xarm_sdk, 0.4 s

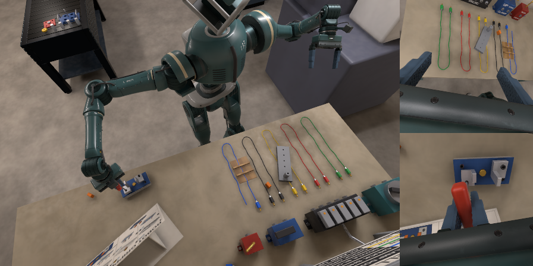R 216 -662 143, 1 0 -100, -12 99 0, 16. L 343 339 321, 58 -45 -68, -42 -88 23, 110. Base. Camera 667 -466 1025, -45 22 -87, 56 83 -7
right.set_servo_cartesian([216.1, -661.8, 143.3, -179.9, 0.3, -173.4])
right.set_gripper_position(122)
left.set_servo_cartesian([343.3, 339.2, 321.2, 161.5, -44.4, -12.3])
left.set_gripper_position(850)
base.move(0.0, 0.0, 0.0)

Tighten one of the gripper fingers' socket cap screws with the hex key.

right.set_servo_cartesian([216.1, -661.8, 143.3, -180.0, 0.3, -191.0])
right.set_gripper_position(1)
left.set_servo_cartesian([343.1, 339.1, 321.2, 161.5, -44.4, -12.3])
base.move(-0.2, -0.1, 0.0)
